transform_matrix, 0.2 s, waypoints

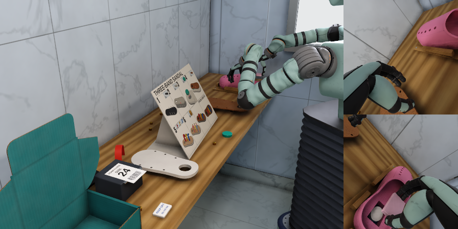R 623 37 117, 0 0 -100, 81 59 0, 41, tips 13 11 105, 20 64 105, 6 64 105. L 538 242 122, 0 0 -100, -93 -38 0, 37, tips 12 -15 104, 20 -64 105, 5 -64 105. Base. Camera -906 1267 695, 84 -38 -40, -42 -91 -2
right matrix: -0.588 0.809 0.000 0.623 0.809 0.588 0.001 0.037 0.001 0.001 -1.000 0.117; gripper: 0.041; thumb: 0.013 0.011 0.105; index: 0.020 0.064 0.105; middle: 0.006 0.064 0.105
left matrix: 0.378 -0.926 0.002 0.538 -0.926 -0.378 -0.001 0.242 0.002 -0.001 -1.000 0.122; gripper: 0.037; thumb: 0.012 -0.015 0.104; index: 0.020 -0.064 0.105; middle: 0.005 -0.064 0.105
base: 0.000 0.000 0.000

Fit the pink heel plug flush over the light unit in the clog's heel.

right matrix: -0.609 0.793 -0.001 0.625 0.793 0.609 0.001 0.037 0.001 0.000 -1.000 0.099; gripper: 0.027; thumb: 0.013 0.021 0.104; index: 0.019 0.061 0.105; middle: 0.005 0.058 0.104
left thumb: 0.013 -0.014 0.105
